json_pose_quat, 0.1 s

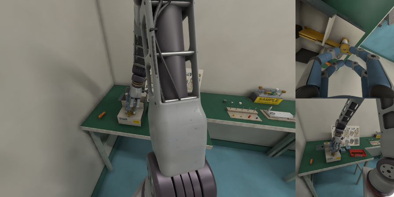R 682 -215 932, 15 25 -96, -86 52 0, 21, tips 18 -18 146, 18 19 147, -18 7 143, -18 -8 143. Base. Head -50 37. Camera 270 123 1388, 51 -62 -60, -77 -64 0
{"arm": {"position": [0.682, -0.215, 0.932], "rotation": [0.130, -0.487, 0.861, 0.072], "gripper": 0.021, "thumb": [0.018, -0.018, 0.146], "index": [0.018, 0.019, 0.147], "middle": [-0.018, 0.007, 0.143], "ring": [-0.018, -0.008, 0.143]}, "base": [0.000, 0.000, 0.000], "head": [-0.881, 0.642]}

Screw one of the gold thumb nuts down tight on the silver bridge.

{"arm": {"position": [0.675, -0.213, 0.933], "rotation": [0.108, -0.686, 0.712, 0.102], "gripper": 0.023, "thumb": [0.018, -0.020, 0.146], "index": [0.018, 0.020, 0.147], "middle": [-0.018, 0.009, 0.143], "ring": [-0.018, -0.010, 0.143]}}
